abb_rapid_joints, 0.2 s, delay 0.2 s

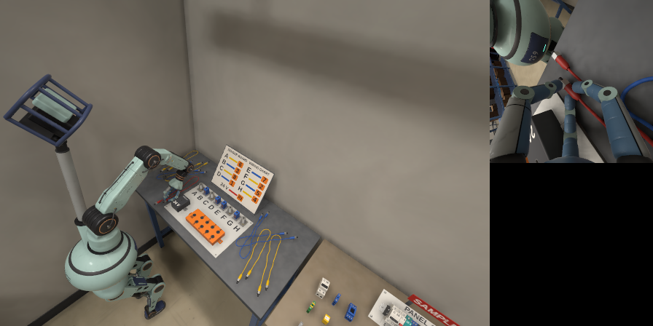R joints -14 43 88 2 86 5, 350 108 9, -70 -11 -71, 70 11 -71, 17, tips 0 -24 147, 13 3 145, -12 4 145. Torso joints 262. Base. Camera -3 -928 1191, 55 54 -64, 74 -67 7
MoveAbsJ [-13.7,43.2,87.7,2.0,85.8,4.6], vmax, fine, tool0;
g_MoveTo 17.3;
Set_thumb [0.0,-24.4,146.8];
Set_index [12.9,2.8,145.3];
Set_middle [-11.8,3.8,145.4];
Set_torso [261.9];
Set_base [0.0,0.0,0.0];

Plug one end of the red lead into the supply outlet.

MoveAbsJ [-13.7,43.2,87.6,2.1,85.9,4.6], vmax, fine, tool0;
g_MoveTo 2.3;
Set_thumb [0.0,-24.2,146.7];
Set_index [2.9,4.5,142.0];
Set_middle [1.7,2.5,141.1];
